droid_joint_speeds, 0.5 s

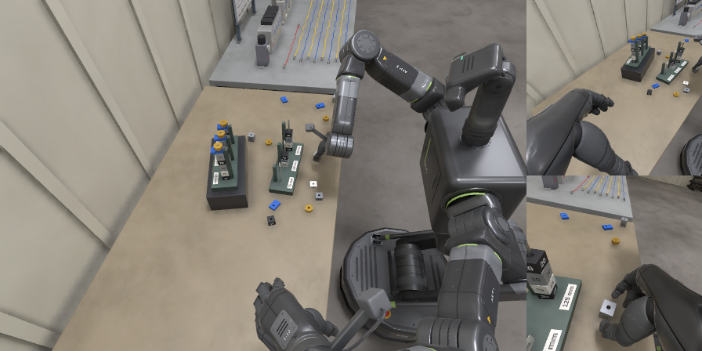R joints 130 13 -121 113 -78 101 25, 432 -144 50, 40 -13 -91, -31 -95 0, 24, tips 15 20 124, 15 74 125, 6 43 74, -10 40 66, -22 39 59. L joints 132 63 -75 45 115 -116 -17, 436 485 335, -21 -37 -90, -87 50 0, 96, tips 15 12 123, 21 -106 124, 4 -106 125, -13 -107 122, -28 -104 102. Torso joints 191. Base. Camera 432 637 871, 17 -61 -77, -98 -18 -8

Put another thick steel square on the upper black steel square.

[-0.07, -0.01, -0.10, 0.02, -0.08, -0.09, 0.05, 0.87, 0.000, 0.009, 0.000, 0.001, -0.012, 0.000, 0.000, 0.000, 0.000, 0.000, 0.000, 0.000, 0.000, 0.000, 0.000, -0.01, 0.01, 0.00, 0.01, 0.00, 0.00, 0.00, 0.00, 0.000, 0.000, 0.000, 0.000, 0.000, 0.000, 0.000, 0.000, 0.000, 0.000, 0.000, 0.000, 0.000, 0.000, 0.000, 0.002, 0.000, 0.000, 0.000]
